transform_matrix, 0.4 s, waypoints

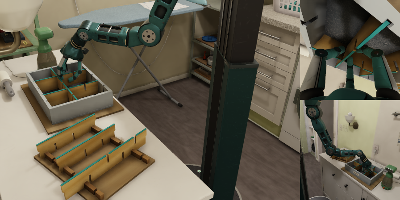R 575 -131 67, 37 19 -91, -47 88 -1, 29, tips 0 -24 152, 20 12 152, -18 11 152. Base. Camera 289 1136 689, -6 -86 -51, -100 7 0
matrix: -0.805 -0.466 0.367 0.575 -0.427 0.885 0.187 -0.131 -0.412 -0.006 -0.911 0.067; gripper: 0.029; thumb: 0.000 -0.024 0.152; index: 0.020 0.012 0.152; middle: -0.018 0.011 0.152
base: 0.000 0.000 0.000

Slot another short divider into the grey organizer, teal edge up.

matrix: -0.813 -0.451 0.369 0.576 -0.409 0.893 0.189 -0.124 -0.414 0.003 -0.910 0.100; gripper: 0.033; middle: -0.025 0.015 0.154
